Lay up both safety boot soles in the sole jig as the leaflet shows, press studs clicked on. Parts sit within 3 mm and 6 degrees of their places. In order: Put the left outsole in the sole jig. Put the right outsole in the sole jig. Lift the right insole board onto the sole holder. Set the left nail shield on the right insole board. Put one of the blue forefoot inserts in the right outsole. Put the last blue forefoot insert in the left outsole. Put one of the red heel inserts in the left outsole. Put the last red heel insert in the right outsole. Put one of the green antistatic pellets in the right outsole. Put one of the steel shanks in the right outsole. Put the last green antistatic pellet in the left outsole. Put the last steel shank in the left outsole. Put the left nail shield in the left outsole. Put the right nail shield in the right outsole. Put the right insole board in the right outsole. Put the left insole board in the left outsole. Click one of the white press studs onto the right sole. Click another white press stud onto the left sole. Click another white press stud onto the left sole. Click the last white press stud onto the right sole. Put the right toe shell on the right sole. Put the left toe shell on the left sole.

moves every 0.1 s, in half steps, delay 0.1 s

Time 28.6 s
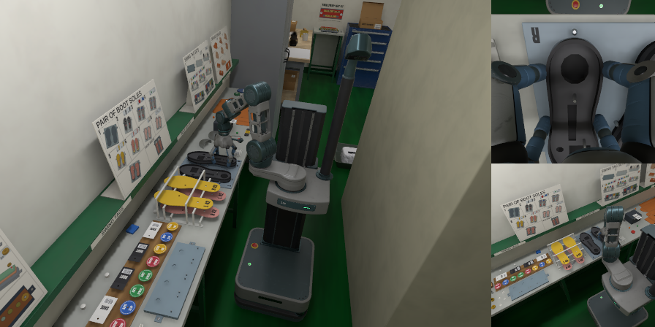C534 R478741612498600499417498445094t500443657i562500658m500556658r439500658e517627575

Ri482497498m504489498r514497499
Ri482497498m504489498r514497498
Ri482497498m504489499r514497499
Ri482497498m504490499r513497499
R500502498i482497498m504490499r513497499
R500508498i482497498m504489499r513497499
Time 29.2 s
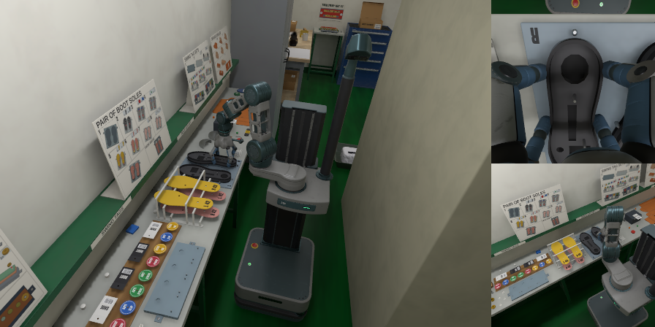C534 R478741612497600499417497445094t500444657i561500658m500556657r439500658e517627575

R500510500i482497498m504489499r513496499
R500510500i482497498m504490499r513496499
R500510500i482497498m504490499r513496499
R500510500i482497498m504490499r513496499
R500498500i483497498m504490498r513496499
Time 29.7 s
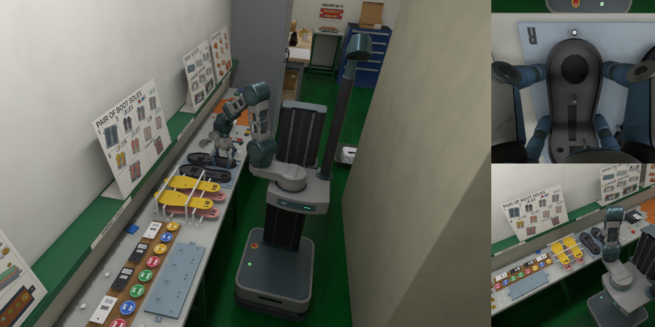C534 R478744612497600499417497445093t500444657i561500657m500556657r439500658e516628576

Ri484497499m504490499r512496499
Ri482497498m504490499r512496499
Ri482496498m504490499r512496499
Ri481496498m504490499r512496499
Ri481496498m504490499r512496499
R500500500500500500500t500504500i490498500m502494500r507498500
Rt500501500i499500500m500499500r501500500
Rt500498500i502500500m500502500r498500500
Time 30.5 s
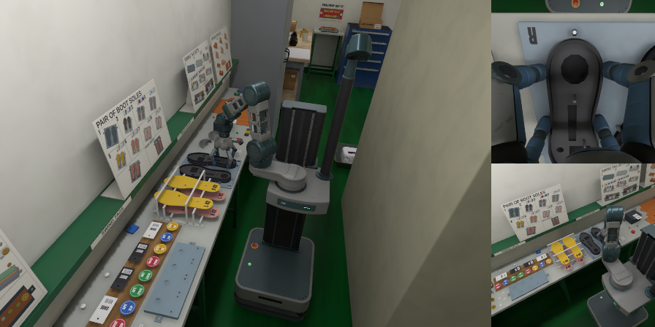C534 R478743612498600499417497445094t500443658i562500657m500557658r439500658e516628576

Rt500496500i503500500m500504500r496500500
Rt500489500i508500500m500511500r491500500
Rt500478499i520500499m500523499r479500499
Ri520500499m500522499r478500498
Rt500491500i508500500m500511500r491500500
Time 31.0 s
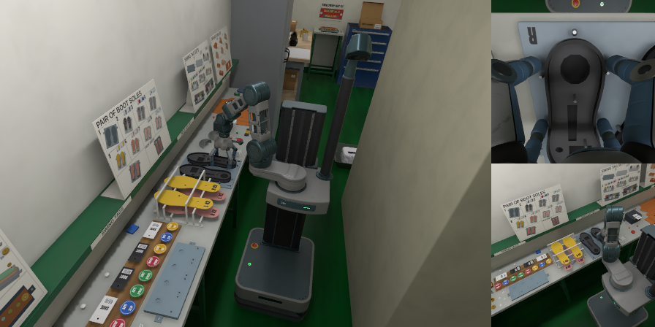C534 R478743612497600499417497445135t500423657i579500657m500577657r420500657e516628576

Ri498500500m500501500r502500500
Rt500502500
R500494500t500501500
R500478500t500501500r502500500
R500460500
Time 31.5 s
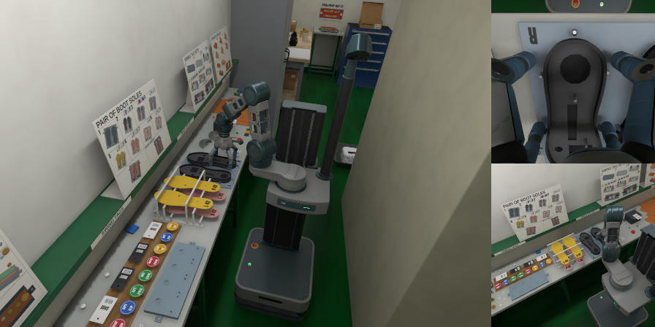C534 R478742612497600499417497445137t500422657i578500657m500578657r422500657e517627575

R502444500
R500444500
R500456500
R500474498
hold
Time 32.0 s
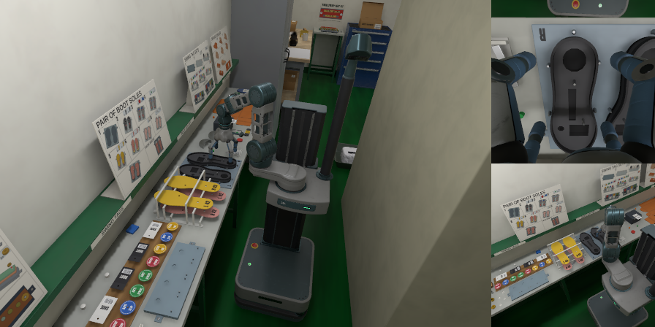C534 R478730612497600499417497445137t500422657i578500657m500578657r422500657e523626569

hold
hold
B496500501
B485500505
B470500510
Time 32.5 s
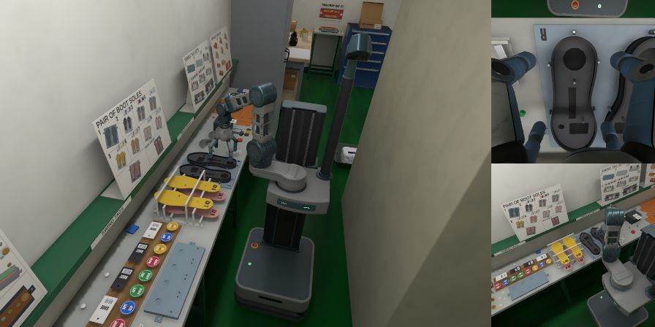C534 R478730613497600499417497444137t500423657i578500657m500578657r422500657e524626571

B460500513
B460500513
B470500511
B486500506
hold
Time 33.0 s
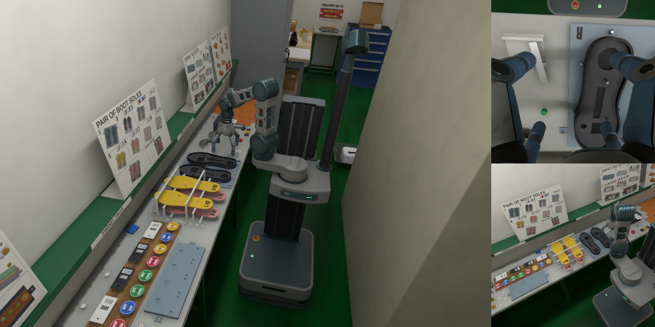C534 R480730627497600498419497441137t500423657i578500657m500578657r422500657e527626586

hold
hold
hold
hold
hold
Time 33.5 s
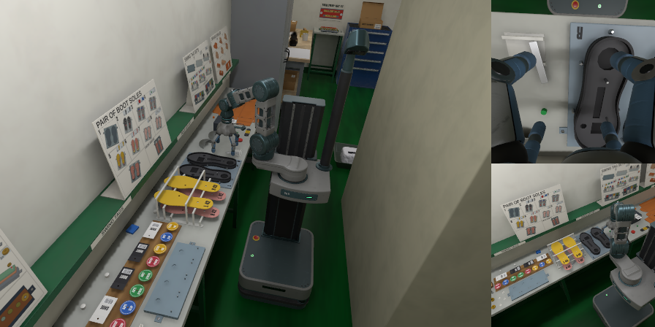C534 R480730626497600499419497441137t500423657i578500657m500578657r422500657e527626586

R501496478t500505500i494500500m500495500r505500500
R502492452
R502486416t500505500i494500500m500495500r505500500
R500484390500502498500t500504501i494500501m500494501r506500501
R502482374t500513501i480500501m500480501r520500501
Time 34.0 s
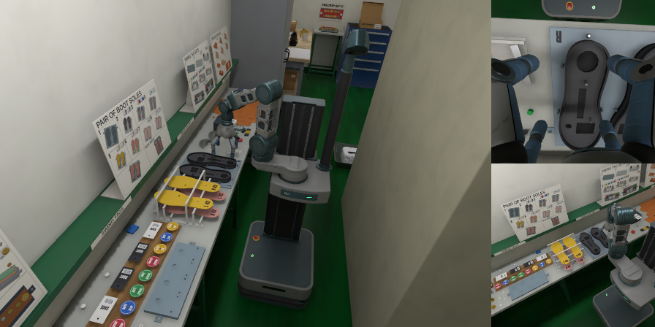C534 R480727611497600499419497442125t500428658i571500657m500572658r428500657e533626574

R501486370t500505501i492500501m500492501r508500501
R501490370t500498499i504500499m500503499r497500499
R501494370500502498500
R501496370i508500499
R503498370
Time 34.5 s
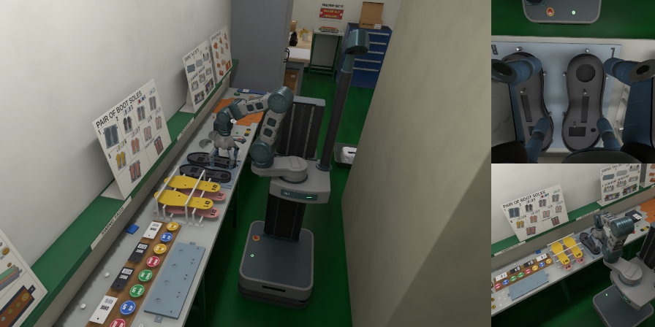C534 R481725577498600500418499443120t500430657i569500657m500569657r431500657e544628558

R501500370
R501500370
R501500370498502498500
R501500370
R501500370
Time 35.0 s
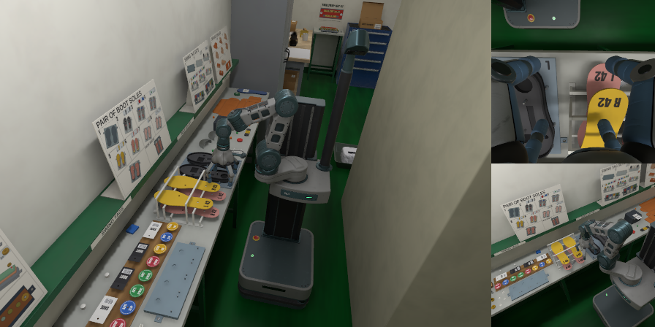C534 R481725543499600500417500444121t500430657i570500657m500570657r430500657e545627550

R501500370500500500500
R501500370
R502500374
R501502394498500500500
R500508418
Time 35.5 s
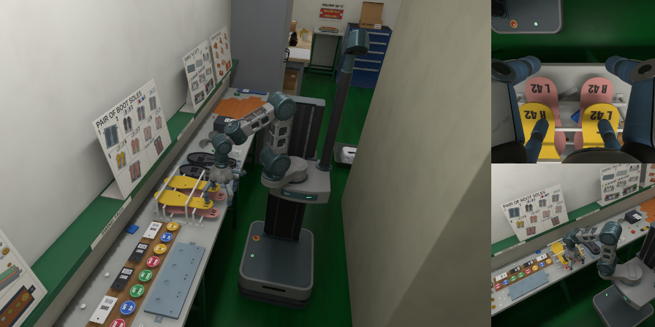C534 R481725511500600501417501445121t500430657i570500657m500570657r430500657e539626538

R499526446
R500544470
R499546488
R500538498
R500522502
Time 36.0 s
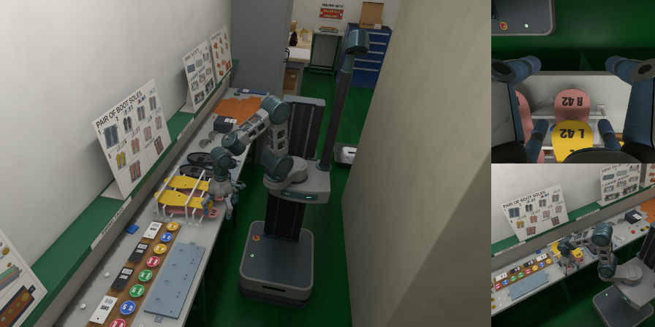C534 R481734503500600501417500445121t500430657i570500657m500570657r430500657e532627532

hold
hold
hold
hold
R496516502
R492532502500502500500
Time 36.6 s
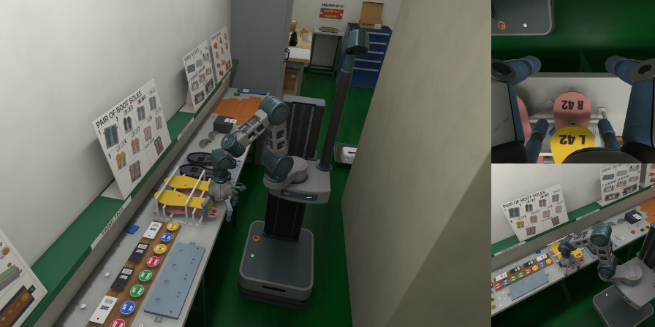C534 R481735503500600500417500445121t500430657i570500657m500570657r430500657e531627532

R492538502
R494530502
R498518502
hold
hold
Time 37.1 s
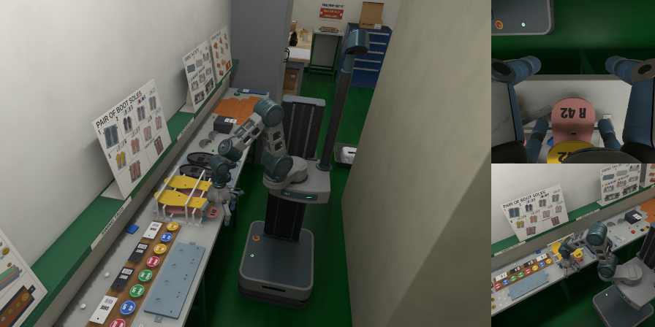C534 R480743504500600500416500445121t500430657i570500657m500570657r430500657e526629530

hold
Rt500512500i488500500m500488500r511500500
Rt500504501i495500501m500494501r506500501
Rt500504500i496500500m500496500r504500500
Rt500505500i495500500m500495500r505500500
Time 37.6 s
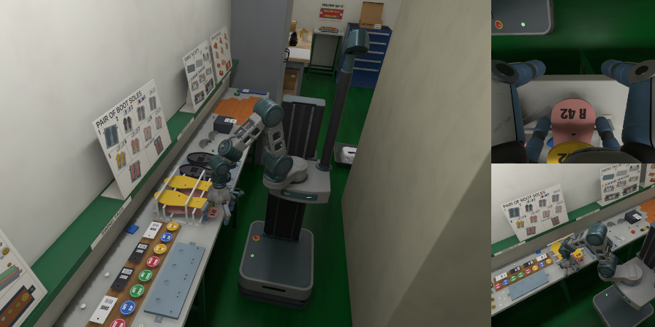C534 R480743504500600500416500445109t500436658i564500658m500564658r436500658e526629530

Rt500504500i496500500m500496500
Rt500504500i495500500m500496500
Rm500497500r503500500
Rt500504500i493500500m500492500r508500500
hold
Rt500505499i493500499m500490499r510500499
